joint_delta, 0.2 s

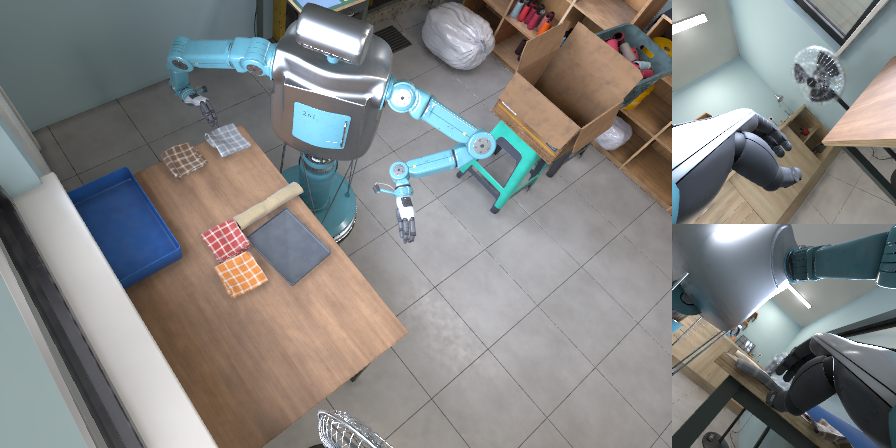R joints -6 73 -92 61 39 115 -6, 96 -426 18, 53 67 -53, 33 41 85, 27, tips 15 25 124, 21 68 125, 4 67 126. L joints 46 80 -88 139 -35 -88 114, 426 379 114, 59 26 -77, -70 -31 -64, 28, tips 15 -25 125, 21 -68 125, 4 -68 125. Torso joints 257. Base. Camera 1244 135 1505, -50 0 -87, -23 97 13

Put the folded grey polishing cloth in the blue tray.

R505511501528497473492503t500498500i500502500m500502500 L500500500500500500500501t500501500i500500500m500500500 B500500500
